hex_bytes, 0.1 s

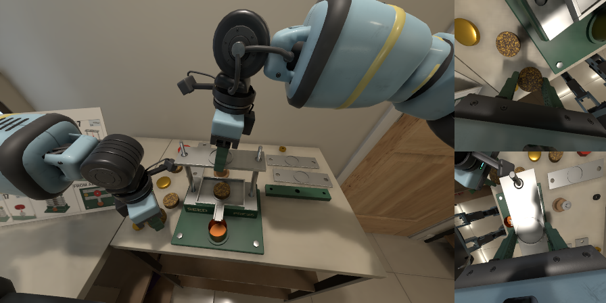R -14 235 248, -17 99 2, 9 0 100, 57. L -187 391 180, 0 100 0, 56 0 -83, 46. Base. Head 5 42. Camera 450, 0 67 74, 100 0 0

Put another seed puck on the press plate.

7E58008978008008009C88008008008008008009A8800800800800800
